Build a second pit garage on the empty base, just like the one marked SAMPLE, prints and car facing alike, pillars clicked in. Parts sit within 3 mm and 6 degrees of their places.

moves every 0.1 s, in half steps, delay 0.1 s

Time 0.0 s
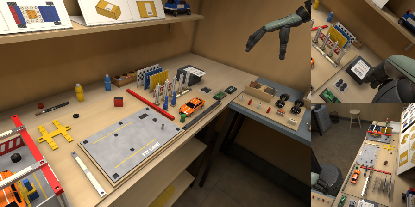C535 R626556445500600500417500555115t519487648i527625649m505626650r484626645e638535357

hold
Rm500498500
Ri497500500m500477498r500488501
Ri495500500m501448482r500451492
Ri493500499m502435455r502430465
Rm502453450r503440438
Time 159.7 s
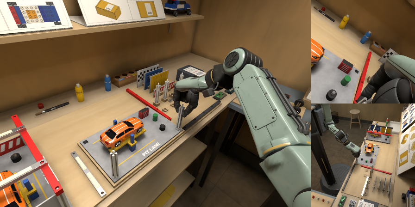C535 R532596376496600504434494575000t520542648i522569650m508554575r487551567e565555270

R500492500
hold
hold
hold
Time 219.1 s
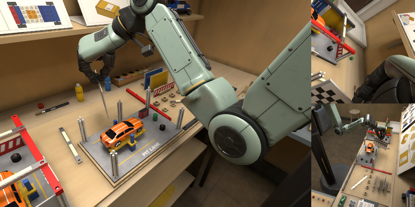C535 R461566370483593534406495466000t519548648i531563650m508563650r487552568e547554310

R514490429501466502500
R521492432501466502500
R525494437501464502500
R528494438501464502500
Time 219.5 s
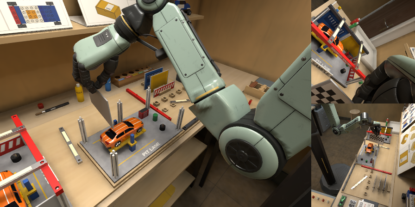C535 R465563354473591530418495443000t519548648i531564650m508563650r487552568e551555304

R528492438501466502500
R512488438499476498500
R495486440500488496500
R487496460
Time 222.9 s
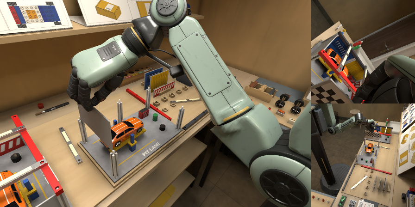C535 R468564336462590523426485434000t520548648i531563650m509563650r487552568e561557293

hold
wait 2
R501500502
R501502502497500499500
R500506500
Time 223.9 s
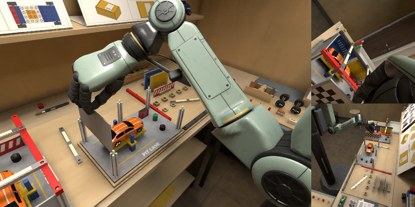C535 R468567337462590522426485434000t520548648i531563650m509563650r487552568e562557292

R500508500
hold
hold
hold
R502518499t503509497
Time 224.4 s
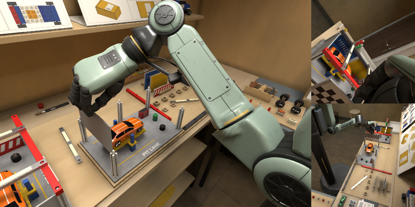C535 R468568337462590522426485434000t520548648i531563650m509563650r487552568e562557292

R500536500t503507498i498494497m499498499
R499544498t503506499i498495498
R499546498t503505499m500499500r500499500
R502548499t502504499i499496499r500499501
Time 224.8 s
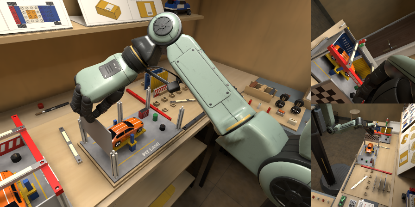C535 R468575336462590522426485434000t520548648i531564650m508563650r487552568e564557290

R502546499r500499502
R500546500i499496499r500499502
R500544500t502503499r500499502
R500534500r500499502
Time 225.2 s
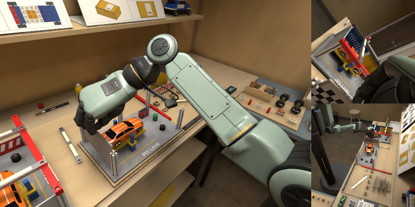C535 R468584336462590522426485434000t520547649i531564650m508563650r487551569e566557287

R500522500t501503499
R500510500r500500502
Ri500497499
hold
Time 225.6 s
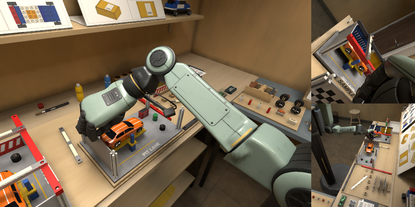C535 R468591336462590522426485434000t520547649i530564650m508562650r487550571e567557286

R500502500
Rt501502499i499498499
Rt500501500i500499500
R500500500t500499500i500501500m500501500
hold
Rt500499500i500501500m500502500
Rt500499500i500501500m500502500
Rt500496500i500503500m500504500
Rt500493500i500507500m500508500r500499502
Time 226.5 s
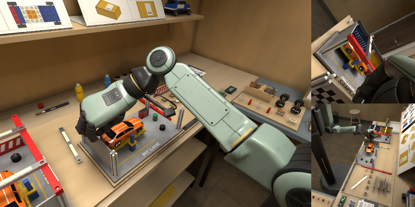C535 R468591336462590522426485434000t519546649i531565650m508564650r487550572e567557286

Ri500507500m500508500r500499505
Rt500497500r500499505
Rr500499504
R500492500t500499500i500502500m500502500r500499503
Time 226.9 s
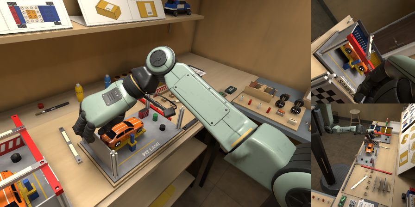C535 R468591336462590522426485434014t519539649i531572650m508572650r487549577e567557286

R500474500t500497500i500503500m500503500
R503460512500502500500r500500501
R511454537498512496500
R520462564497522495500
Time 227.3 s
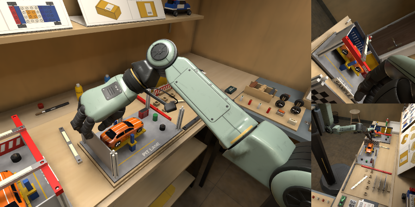C535 R468587337462590522426485434018t519538649i531575650m508575650r487548579e566557287

R525480584495528494500
R526496594492530493500
R527504598492532493500
R529506597494532492500
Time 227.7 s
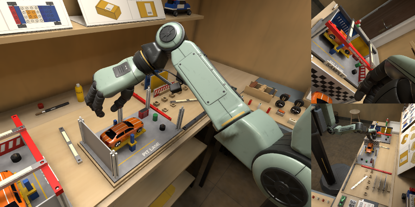C535 R473581355471592525414486451020t519536649i531576650m508576650r487548579e561557293

R529506597494532492500
R529506597493532495500
R530508599493532495500
R528508600493534495500
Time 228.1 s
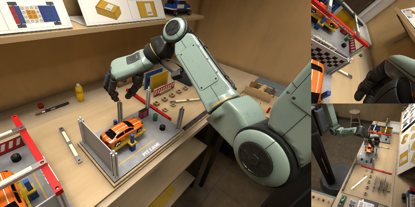C535 R480582376481595524404488474020t519536649i531576650m508576650r487548579e557556303

R528506600491534495500
R530506599492532497500
R529506597492532497500
R529508597492534497500
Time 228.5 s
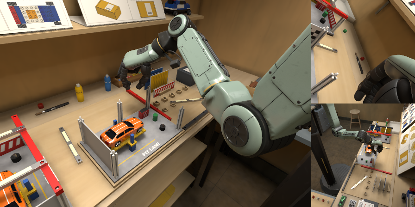C535 R486584395489597521401489496020t519536649i531576650m508576650r487548579e554554315

R530508599492534497500
R530506599493532499500
R528506600493532499500
R531506601493534499500
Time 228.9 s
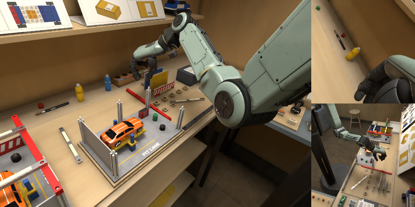C535 R494585420495599515403492524020t519536649i531576650m508576650r487548579e552549328

R530506599492534502500
R530508599493532503500
R530508599495532503500
R526506596495532503500
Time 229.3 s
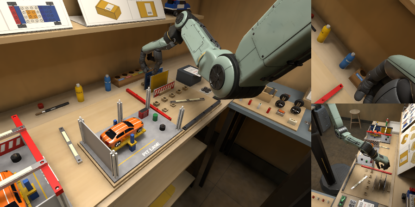C535 R501587441497600508412494548020t519536649i531576650m508576650r487548579e551541344

R519508591495528503500
R510510575496522502500
R498514550498512501500
R490514525502506499500
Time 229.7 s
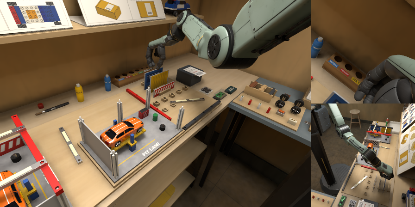C535 R505589459497600503423495564020t519536649i531576650m508576650r487548579e550529359

hold
R495502498
hold
hold
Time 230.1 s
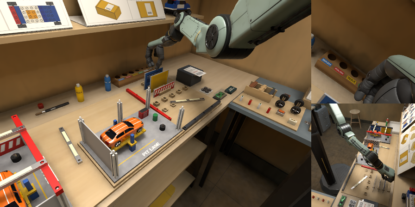C535 R504591464497600503426496567020t519536649i531576650m508576650r487548579e549526362

R501514502
R503528501t500502500i500497500m500498500
R502532499498500501500t500505500i500494500m500495500
R502526499i500493500
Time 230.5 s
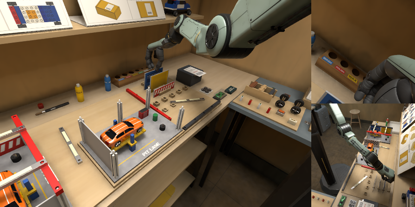C535 R504594464497600503426496567020t519537649i531575650m508575650r487548579e549526362

R500516500t500505500i500493499m500495500
Rt500504500i499493499m500495500
Rt500504500i500494500m500495500
Rt500504500i500495500m500495500
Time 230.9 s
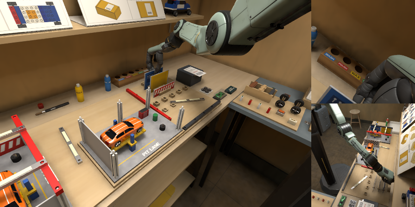C535 R504598464497600503426496567006t519542649i531566650m508569650r487548579e549525364

Rt500504500m500495500
R502498499t501503499i499498499m500499499
R500488500t501507497i498497498m499499498r500501498
R500478500t501511496i498495498m499497498r500500496
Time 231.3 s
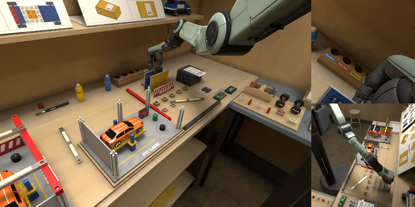C535 R504597464497600503426496567001t519544649i531563650m509564650r487548579e549525363

R499474498m499496498
R499476498i499493498r500500497
R500484500r500500497
Rr500500497
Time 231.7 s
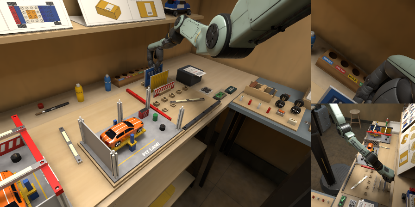C535 R504592464497600503426495567000t519546648i531563650m508564649r487548575e549526362

Rr500500497
Rr500501497
R501498497
R503492483r500501497
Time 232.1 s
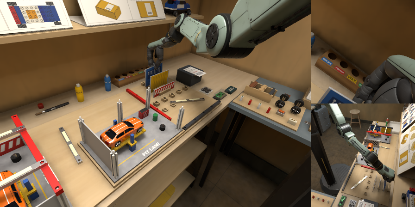C535 R504592464497600503426496567000t519546648i531562650m508564649r487549572e549526362

R501486464
R478480446501502502500
R453476434r500501498
R437474428
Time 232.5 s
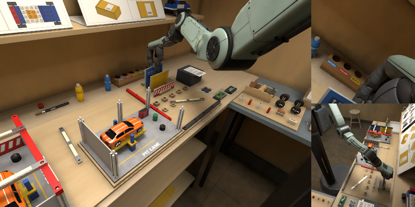C535 R503589457496600503427495568000t519546648i531562650m508564649r487550569e549533355

R431474427
R430474425498502501500
R434474423499502503500
R438472421
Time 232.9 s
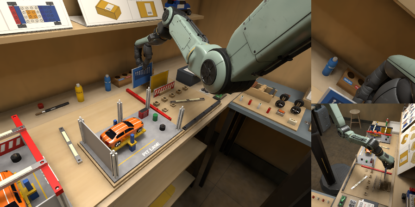C535 R490584443496600504427494568000t519546648i531562650m508564649r487551567e545541342

R442472417
R448474414498502501500
R453474412
R458472409
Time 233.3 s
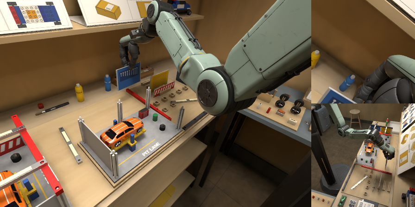C535 R476577423495600504428493570000t519546648i531562650m508564649r487551567e543547330

R464472406499500503500
R472472405499502503500
R477472402
R483474400
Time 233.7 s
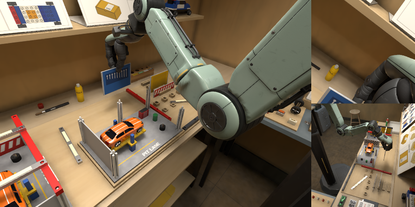C535 R469572405493600505429492570000t519546648i531562650m508564649r487551567e543551318

R485474401498500501500
R488474401498502501500
R489476403
R491480413
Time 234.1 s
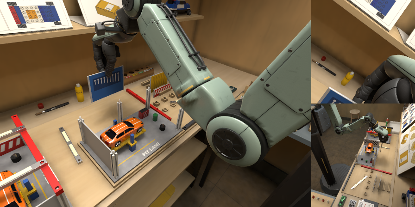C535 R465565381493600505431491571000t519546648i531562650m508564649r487551567e546554307

R493488430
R494506461498500501500t501510497i498494497m500497499r499501500
R498518486
R498516496
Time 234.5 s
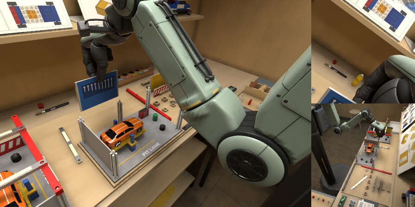C535 R463563366492600505431491572000t519546648i531562650m508565649r487551567e549556301

hold
R500500500
hold
hold
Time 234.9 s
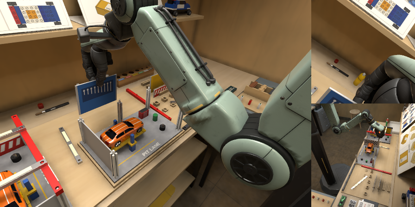C535 R463565365492600504431491572000t519546648i530562649m508565650r486552567e550556300

R500500500501502497500
R500500500503504496500
R499500498503504496500
R500500500503504496500
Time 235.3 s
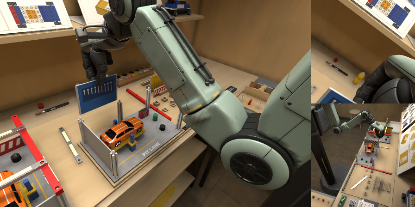C535 R463565365493600505432492573000t519546648i530562649m508565650r486552567e550556300

R500500500503504496500
R499500498502502495500
hold
R500498500502500499500
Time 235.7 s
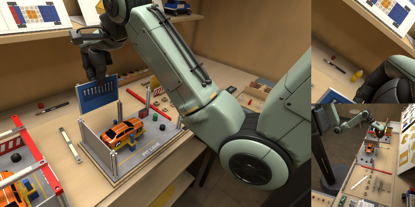C535 R463565365496600507433492574000t519546648i530562649m508565650r486552567e549556300

hold
hold
R500500500
R500502500
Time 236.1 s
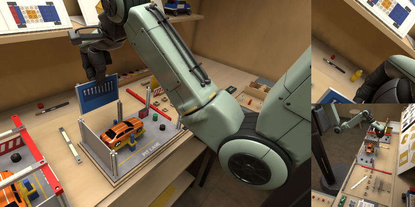C535 R463565365497600508433492574000t519546648i530562649m508565650r486552567e549556300

R500506500500502500500
R502508499
R501510497
R499510498
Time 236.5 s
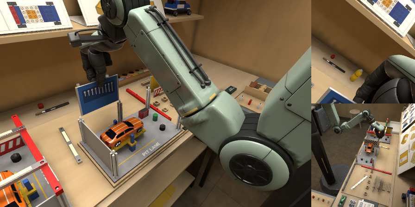C535 R463566365497600508434492575000t519546648i530562649m508565650r486552567e549556300

R500510500
R500506500
R500502500
hold
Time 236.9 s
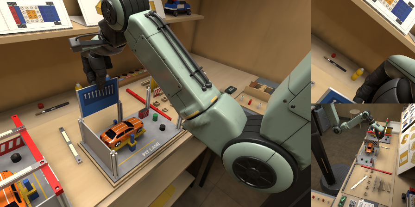C535 R463568365497600508434492575000t519546648i530562649m508565650r486552567e550556299

hold
R500500500499500503500
hold
R500502500
R500506500500498500500
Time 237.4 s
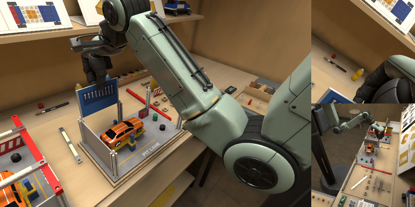C535 R463568365496600508434492575000t519546648i530562649m508565650r486552567e551556299

R500508500
R500510500
R500510500
R500510500
